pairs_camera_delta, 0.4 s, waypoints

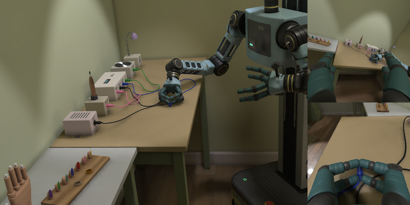R 78 4 1856, -11 82 -56, -97 3 22, 0, tips 19 -4 110, 19 7 111, -19 12 109, -19 -7 109. L 330 -67 1423, -87 -2 49, 38 -66 65, 112, tips 19 66 131, 19 -66 131, -19 -66 131, -19 66 131. Base. Camera 1528, -11 -92 -38

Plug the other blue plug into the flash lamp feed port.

R: position x=-1 y=-12 z=-5 rotation rx=-0.1 ry=+0.0 rz=+0.0 thumb thumb_x=+0 thumb_y=+5 thumb_z=-5 index index_x=+0 index_y=-9 index_z=-7 middle middle_x=+0 middle_y=-7 middle_z=-4 ring ring_x=+0 ring_y=+7 ring_z=-4 | L: position x=+0 y=+0 z=+0 rotation rx=-0.1 ry=+0.0 rz=+0.0 | base forward=+0 left=+0 turn_left=+0.0
